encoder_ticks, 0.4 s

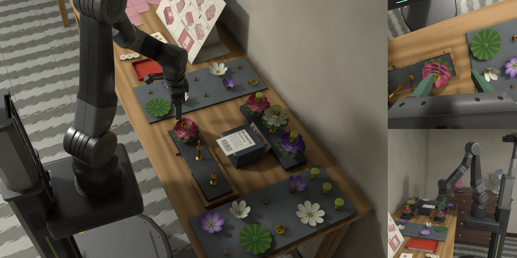R joints -38 26 112 0 42 44, 374 160 931, 0 0 -100, 11 99 0, 84. Torso joints 466. Base. Camera 65 -868 2060, 23 61 -76, 94 -34 0
1620,2341,3324,2046,2527,2552,84,466,0,0,2048

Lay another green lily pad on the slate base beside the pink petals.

1483,2405,3291,2047,2495,2731,110,466,0,0,2048
